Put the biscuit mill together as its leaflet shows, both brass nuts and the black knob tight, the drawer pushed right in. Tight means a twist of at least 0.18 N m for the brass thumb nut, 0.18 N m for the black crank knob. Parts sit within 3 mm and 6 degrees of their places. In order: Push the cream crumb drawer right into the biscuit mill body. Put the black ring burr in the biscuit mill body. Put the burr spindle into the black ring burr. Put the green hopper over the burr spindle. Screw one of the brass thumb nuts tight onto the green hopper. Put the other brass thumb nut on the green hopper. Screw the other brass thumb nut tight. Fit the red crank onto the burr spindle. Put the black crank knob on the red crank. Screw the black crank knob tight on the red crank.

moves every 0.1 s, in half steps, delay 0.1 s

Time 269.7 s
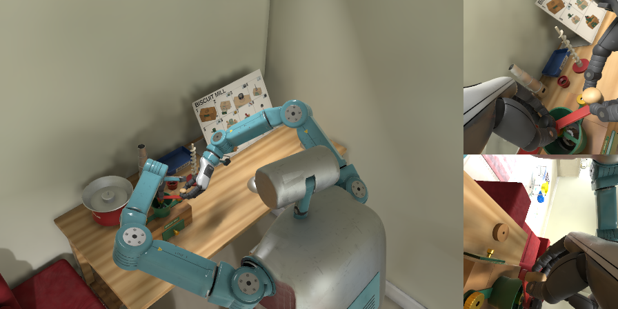C541 R465774516424564494508500400016t515531625i521562626m504564625e558706540 L443773514500600499526499403019t518471624i521435626m503438625e443724419

L500500500500538500500t498475491i499519493
Rt502513496 L500500500500536500500t496475491i500520493
L502500499499534498500t495475491
L503500501499522498500t494476491
hold
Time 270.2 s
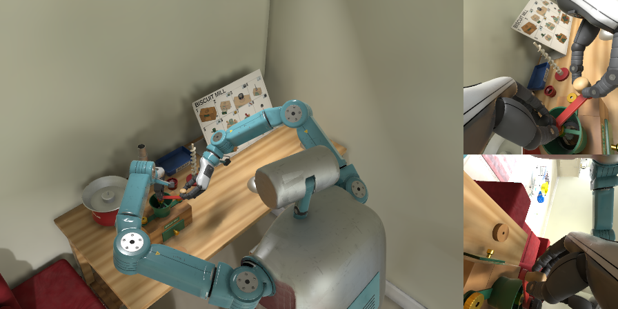C541 R465774516424564494508500400016t515532624i521562626m504564625e558705540 L443773514500600499495499400018t521470624i521435626m504439625e442730419

Lt493476491
L503500501500502500500
hold
Lt492476491
L502500499500506500500
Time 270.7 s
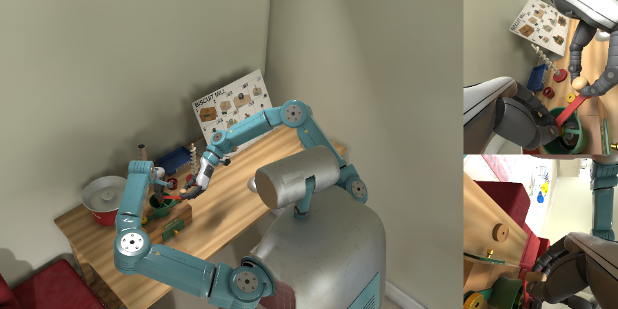C541 R465774516424564494508500400016t515532624i521562626m504564625e558705540 L443773514500600499493499400018t520470624i522435626m504439625e442730419

L502500499500512500500t491476491e500500500
L503500501500518500500
L503500501500518500500
Rt502512497m501492497 L503500501500516500500
L500500500500514500500t490476490
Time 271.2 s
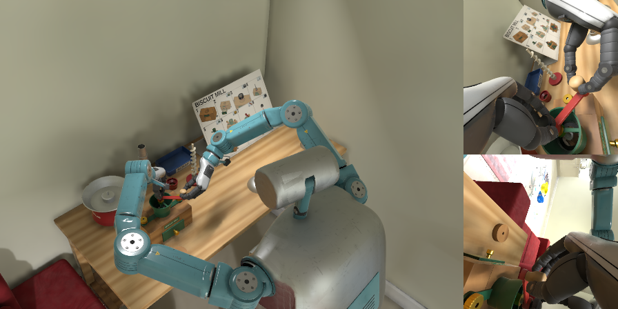C541 R465774516424564494508500400016t515532624i521562626m504564625e558706540 L444773514500600500481500402018t518470624i522437626m503437625e442731420

Li498516494m501509497
L496500500500504500500
hold
hold
L494500501501504502500
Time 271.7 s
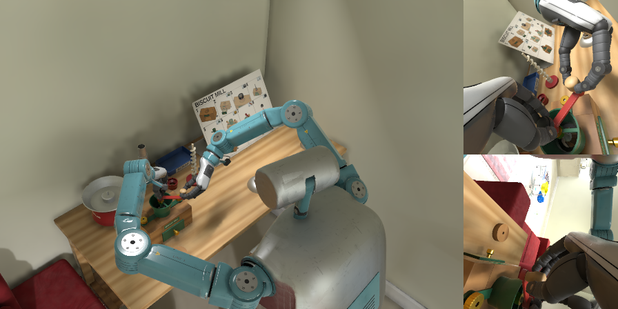C541 R465774516424564494508500400016t515532625i521562626m505564625e558706540 L444773514501600500477500403018t518470624i521437626m503436625e442732421

L494500501501508502500t491476491m502510496
L494500501500510500500
L494500501498510501500
L496502500498510501500
L496502500500508500500
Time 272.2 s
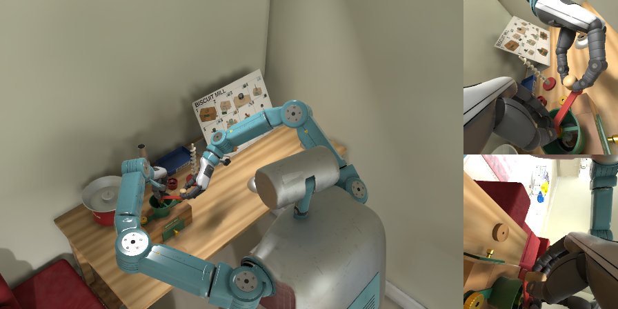C541 R465774516424564494508500400016t515532625i521562626m505564625e558706540 L443773514500600499470500405019t514471624i521437626m505437625e442733422

hold
hold
L498500501498504501500
hold
L498502501500504500500
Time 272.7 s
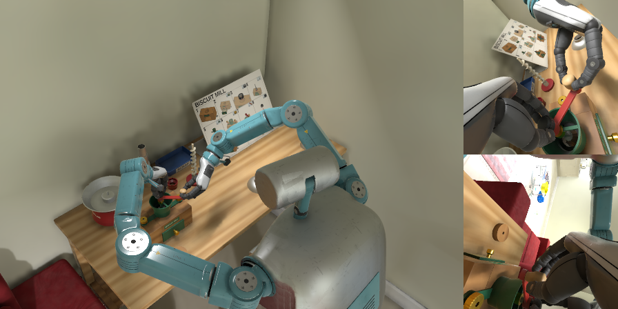C541 R465774516424564494508500400016t515532625i521562626m505564625e558706540 L443773514500600499467499406019t513471624i521436626m505437625e442733422

hold
L497500499500504500500
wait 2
Lt497481493i500513495m500507497
Lt499493498i500505499m500502499
Lt500501500i500499500m500499500
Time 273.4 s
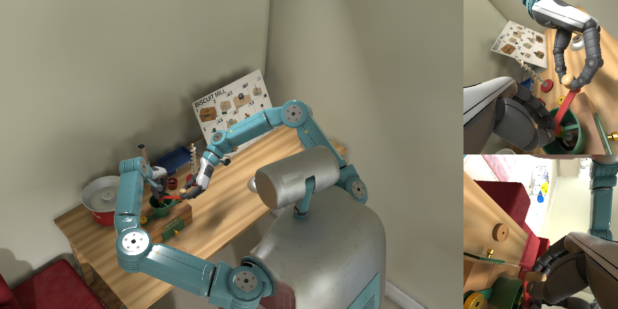C541 R465774516424564494508500400016t515532625i521562626m505564625e558706540 L443773514500600499466500406019t514471624i521436626m505437625e442734423

Lt500501500i499499500
Lt499502500i499499500m500498500
L500502500500500500500t499502500i500498500m500498500
Lt499505500i500495500m500494500
Lt500505500
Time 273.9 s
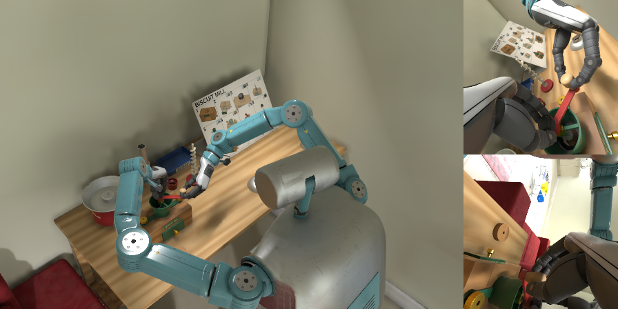C541 R465774516424564494508500400016t515531625i521562626m505564625e558706540 L443773514500600499465500406025t514474624i521433626m504434625e442734423

Lt501503500m500497500
Li500500499
Lt501499500
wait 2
L501492502t500502500i500498501m500498500
Re505508509 L500482500
